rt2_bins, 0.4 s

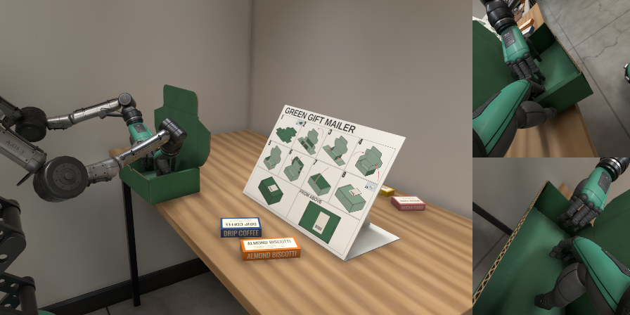R 560 -64 797, 10 1 -99, 5 100 2, 78, tips 14 -1 124, 20 89 126, 4 94 125, -13 95 121, -28 96 106. L 536 102 816, 1 1 -100, -14 99 1, 4, tips 16 -53 122, 20 -72 125, 4 -73 125, -13 -74 121, -27 -87 110. Base. Camera 158 -1135 1265, 50 80 -32, 85 -53 1

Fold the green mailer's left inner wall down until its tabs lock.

0 128 128 128 128 128 128 45 128 128 128 128 128 128 128 128 128 128 128 128 128 128 128 128 133 128 131 129 128 255 128 128 128 128 128 128 128 128 128 128 129 128 128 127 128 128 128 128
